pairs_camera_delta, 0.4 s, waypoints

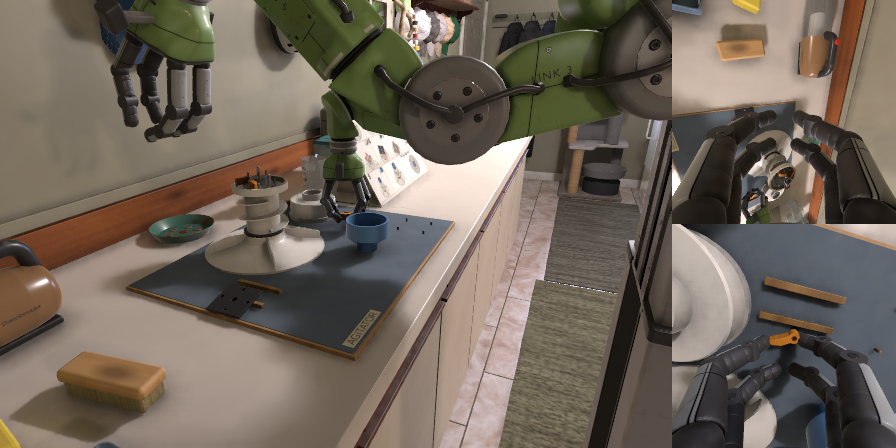R 21 -20 1024, 3 93 36, 97 5 -22, 28, tips 18 -22 147, 18 22 147, -18 12 144, -18 -12 144. L -217 -123 524, -39 76 52, -80 -56 22, 16, tips 19 16 146, 18 -16 146, -18 -16 146, -18 16 146. Base. Camera 1299, -3 -93 -36

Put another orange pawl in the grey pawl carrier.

R: position x=+9 y=+7 z=-23 rotation rx=-0.7 ry=-21.2 rz=-8.1 grip=-15 thumb thumb_x=+0 thumb_y=+10 thumb_z=-3 index index_x=+0 index_y=-13 index_z=-4 middle middle_x=+0 middle_y=-2 middle_z=-1 ring ring_x=+0 ring_y=+2 ring_z=-1 | L: position x=+1 y=+0 z=-1 grip=+1 thumb thumb_x=+0 thumb_y=-1 thumb_z=+0 index index_x=+0 index_y=+0 index_z=+0 middle middle_x=+0 middle_y=+0 middle_z=+0 ring ring_x=+0 ring_y=+0 ring_z=+0 | base forward=+0 left=+0 turn_left=+0.0
